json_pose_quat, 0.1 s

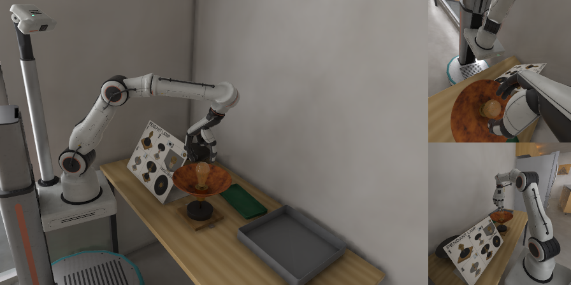R 513 -261 305, 11 -20 -97, -48 85 -23, 69, tips 22 22 176, 34 113 178, 9 113 178, -15 57 93, -30 56 84. Camera -58 -1252 905, 48 77 -42, 86 -50 8
{"arm": {"position": [0.513, -0.261, 0.305], "rotation": [0.025, -0.254, 0.960, -0.113], "gripper": 0.069, "thumb": [0.022, 0.022, 0.176], "index": [0.034, 0.113, 0.178], "middle": [0.009, 0.113, 0.178], "ring": [-0.015, 0.057, 0.093], "little": [-0.030, 0.056, 0.084]}}

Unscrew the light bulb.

{"arm": {"position": [0.514, -0.258, 0.281], "rotation": [0.028, -0.254, 0.960, -0.113], "gripper": 0.060, "thumb": [0.022, 0.031, 0.175], "index": [0.034, 0.107, 0.177], "middle": [0.009, 0.107, 0.177], "ring": [-0.015, 0.057, 0.091], "little": [-0.030, 0.056, 0.083]}}
